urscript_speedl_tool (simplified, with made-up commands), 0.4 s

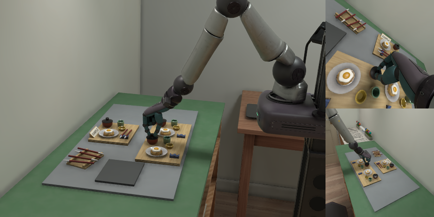R -24 624 1437, 0 100 0, -94 0 35, 3, tips 15 35 124, 16 60 125, 6 45 63, -10 43 56, -22 41 51. Base. Camera 689, 1 34 94, 100 -3 0

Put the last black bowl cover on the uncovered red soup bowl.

speedl(in_tool([0.000, 0.000, 0.000, 0.00, 0.00, 0.00]), a=5)
rq_move(229)
set_thumb([-0.001, -0.021, 0.004])
set_index([-0.001, 0.020, 0.003])
set_middle([0.000, 0.000, 0.000])
set_ring([0.000, 0.000, 0.000])
set_little([0.000, 0.000, 0.000])
set_base([0.000, 0.000, 0.000])
